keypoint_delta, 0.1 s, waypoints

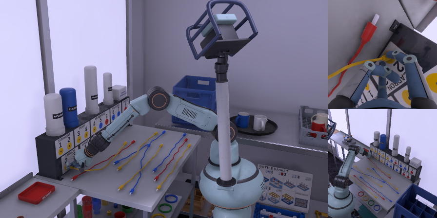R -454 853 1507, -66 71 26, -66 -71 25, 28, tips 0 28 101, 17 9 147, -17 9 146. Base. Camera 889, 1 33 94, 100 -2 0

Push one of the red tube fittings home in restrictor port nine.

R499500500501500499501501500t500501500i500500500m500500500 B500500500
